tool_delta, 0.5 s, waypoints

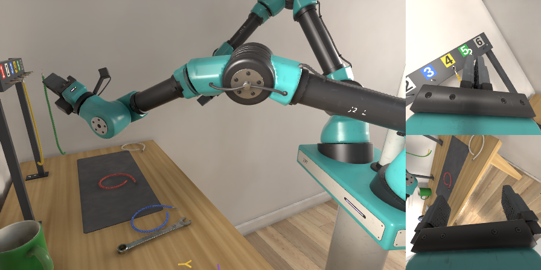R -16 194 1008, -76 60 -25, 18 56 81, 94. L -405 87 671, -83 -51 23, -20 66 72, 4. Camera 397, 0 34 94, 100 1 0

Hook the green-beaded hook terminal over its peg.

R500500500 L488508526491492500496
